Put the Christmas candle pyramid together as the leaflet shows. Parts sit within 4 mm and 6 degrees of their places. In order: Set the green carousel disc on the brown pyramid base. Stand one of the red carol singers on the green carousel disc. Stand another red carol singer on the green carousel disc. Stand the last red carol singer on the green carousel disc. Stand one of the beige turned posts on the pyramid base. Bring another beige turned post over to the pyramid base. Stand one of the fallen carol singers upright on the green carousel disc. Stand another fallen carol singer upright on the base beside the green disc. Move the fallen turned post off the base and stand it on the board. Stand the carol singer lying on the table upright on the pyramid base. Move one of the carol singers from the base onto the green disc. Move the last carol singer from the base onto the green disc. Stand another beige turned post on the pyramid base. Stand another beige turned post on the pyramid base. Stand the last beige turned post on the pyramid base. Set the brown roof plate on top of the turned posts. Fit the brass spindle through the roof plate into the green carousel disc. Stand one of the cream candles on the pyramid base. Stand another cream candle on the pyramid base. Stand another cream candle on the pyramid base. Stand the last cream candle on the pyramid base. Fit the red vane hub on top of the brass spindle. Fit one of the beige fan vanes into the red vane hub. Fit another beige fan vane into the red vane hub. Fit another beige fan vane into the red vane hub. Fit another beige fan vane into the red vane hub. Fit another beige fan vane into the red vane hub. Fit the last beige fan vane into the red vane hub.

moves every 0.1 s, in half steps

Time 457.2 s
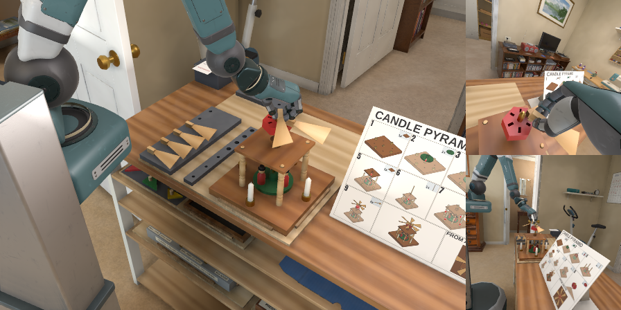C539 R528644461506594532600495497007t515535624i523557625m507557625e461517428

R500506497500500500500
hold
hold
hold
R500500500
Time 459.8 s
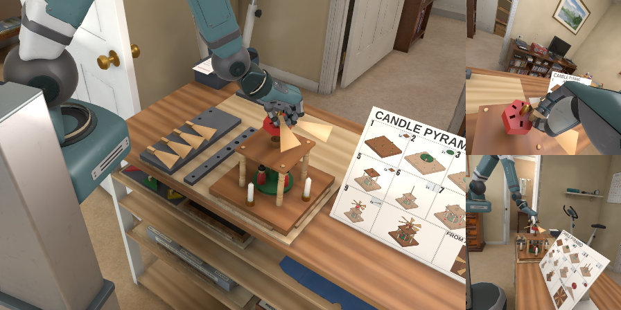C539 R529648461504598521599493512007t515535624i523557625m506557625e464519430

hold
R501500501497498500500
R500500500
hold
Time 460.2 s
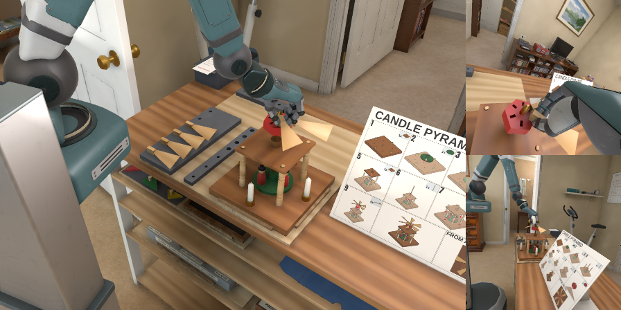C539 R529648461504598519599494515007t515535624i523557625m506557625e464519430

hold
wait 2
R500502500t502511496i500495498m499496498
R500506500t501508498i500496499m500497499
R500508500t501507498i500497499
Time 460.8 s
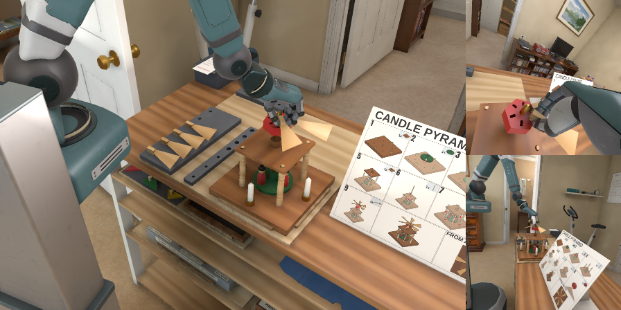C539 R529648461504598519599494514007t516535624i524557625m506557625e464519430

R501508501499498499500t501505498i499498499m500498499
R503506503489486498500t500504499
R506504505479472494500
R510500510470462491500t500503499
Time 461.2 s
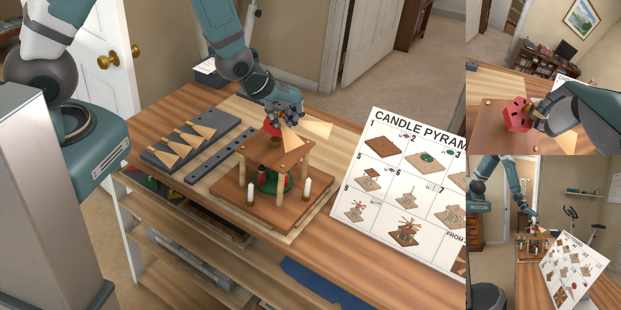C539 R530650461504599512597493524009t516534624i524557625m506557625e465520431

R512500511467456488500i500499500
R510500512466452484500t500503499
R509500514464450480500m500499500
R506500514465448476500
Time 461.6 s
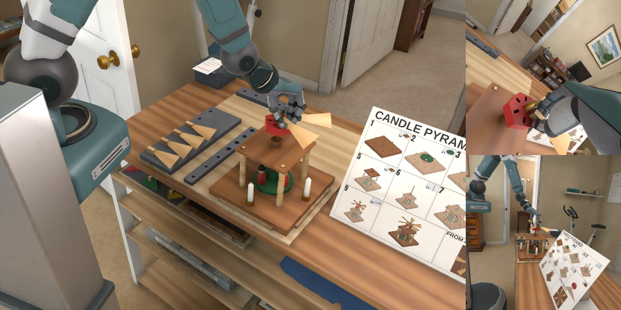C539 R532650463515598491582493556009t516534624i524558626m506557626e466521433

R505502515465448470500
R502502516468450467500t500502500m500498499
R500502514468454464500
R498504511473460464500
